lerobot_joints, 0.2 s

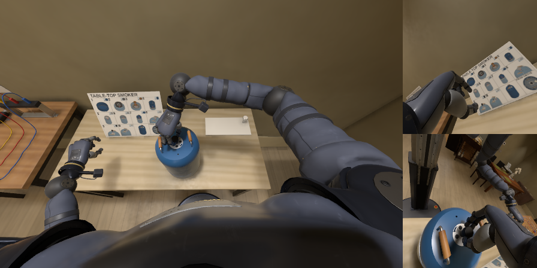R joints 67 16 -79 93 102 -78 -65, 390 52 332, 0 -1 -100, -72 70 0, 22, tips 14 26 124, 24 62 125, 6 63 125, -9 40 61, -21 40 55. L joints -24 19 25 114 54 -29 -29, 458 407 261, 58 0 -82, -82 0 -58, 17, tips 16 -25 124, 15 -69 125, 7 -44 74, -10 -40 65, -21 -40 59. Torso joints 888. Base. Head -10 60. Camera 116 -12 823, 49 -9 -87, -17 -98 0
{"right_j1.pos": 67.5, "right_j2.pos": 16.5, "right_j3.pos": -79.2, "right_j4.pos": 92.8, "right_j5.pos": 101.6, "right_j6.pos": -78.3, "right_j7.pos": -64.5, "right_grip.pos": 23, "right_thumb_x.pos": 14.0, "right_thumb_y.pos": 25.8, "right_thumb_z.pos": 124.2, "right_index_x.pos": 24.1, "right_index_y.pos": 62.0, "right_index_z.pos": 125.3, "right_middle_x.pos": 5.7, "right_middle_y.pos": 63.2, "right_middle_z.pos": 125.2, "right_ring_x.pos": -9.5, "right_ring_y.pos": 40.4, "right_ring_z.pos": 61.1, "right_little_x.pos": -20.7, "right_little_y.pos": 40.2, "right_little_z.pos": 55.2, "left_j1.pos": -23.8, "left_j2.pos": 18.9, "left_j3.pos": 25.0, "left_j4.pos": 113.7, "left_j5.pos": 54.4, "left_j6.pos": -28.6, "left_j7.pos": -29.1, "left_grip.pos": 17, "left_thumb_x.pos": 15.6, "left_thumb_y.pos": -24.7, "left_thumb_z.pos": 124.5, "left_index_x.pos": 15.3, "left_index_y.pos": -69.1, "left_index_z.pos": 125.3, "left_middle_x.pos": 6.6, "left_middle_y.pos": -43.5, "left_middle_z.pos": 74.3, "left_ring_x.pos": -9.9, "left_ring_y.pos": -39.7, "left_ring_z.pos": 65.5, "left_little_x.pos": -21.0, "left_little_y.pos": -39.5, "left_little_z.pos": 59.4, "t1.pos": 888.4, "forward.pos": 0.0, "left.pos": 0.0, "turn_left.pos": 0.0, "pan.pos": -10.0, "tilt.pos": 60.0}

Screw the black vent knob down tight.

{"right_j1.pos": 66.0, "right_j2.pos": 23.4, "right_j3.pos": -79.6, "right_j4.pos": 103.7, "right_j5.pos": 90.1, "right_j6.pos": -65.0, "right_j7.pos": -36.8, "right_grip.pos": 7, "right_thumb_x.pos": 17.0, "right_thumb_y.pos": 43.8, "right_thumb_z.pos": 119.2, "right_index_x.pos": 22.1, "right_index_y.pos": 52.0, "right_index_z.pos": 122.3, "right_middle_x.pos": 5.7, "right_middle_y.pos": 53.2, "right_middle_z.pos": 121.2, "right_ring_x.pos": -9.5, "right_ring_y.pos": 40.4, "right_ring_z.pos": 59.0, "right_little_x.pos": -20.1, "right_little_y.pos": 40.6, "right_little_z.pos": 54.1, "left_j1.pos": -23.8, "left_j2.pos": 18.8, "left_j3.pos": 25.0, "left_j4.pos": 113.8, "left_j5.pos": 54.2, "left_j6.pos": -28.7, "left_j7.pos": -29.1, "left_grip.pos": 17, "left_thumb_x.pos": 15.5, "left_thumb_y.pos": -24.0, "left_thumb_z.pos": 124.0, "left_index_x.pos": 15.0, "left_index_y.pos": -69.1, "left_index_z.pos": 124.9, "left_middle_x.pos": 6.5, "left_middle_y.pos": -43.7, "left_middle_z.pos": 74.0, "left_ring_x.pos": -10.0, "left_ring_y.pos": -39.6, "left_ring_z.pos": 65.5, "left_little_x.pos": -20.7, "left_little_y.pos": -39.5, "left_little_z.pos": 59.4, "t1.pos": 888.4, "forward.pos": 0.0, "left.pos": 0.0, "turn_left.pos": 0.0, "pan.pos": -9.8, "tilt.pos": 59.9}
